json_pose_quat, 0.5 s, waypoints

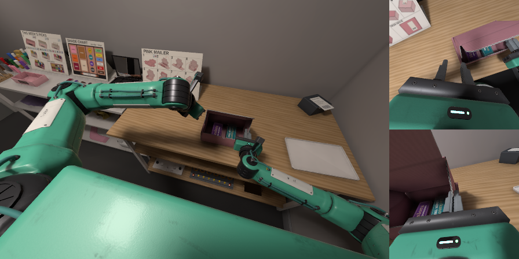R 585 -123 106, 98 -1 -18, -1 -100 -2, 2. L 532 127 238, 59 -12 -80, -46 -86 -21, 33. Base. Camera 126 22 639, 60 16 -79, 27 -96 0
{"right": {"position": [0.585, -0.123, 0.106], "rotation": [0.002, -0.768, 0.010, -0.641], "gripper": 0.002}, "left": {"position": [0.532, 0.127, 0.238], "rotation": [0.026, -0.913, 0.259, -0.315], "gripper": 0.033}, "base": [0.000, 0.000, 0.000]}

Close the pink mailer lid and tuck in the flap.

{"right": {"position": [0.585, -0.124, 0.106], "rotation": [0.004, -0.767, 0.011, -0.642], "gripper": 0.000}, "left": {"position": [0.607, 0.077, 0.273], "rotation": [0.056, -0.821, 0.541, -0.175], "gripper": 0.051}, "base": [0.000, 0.000, 0.001]}
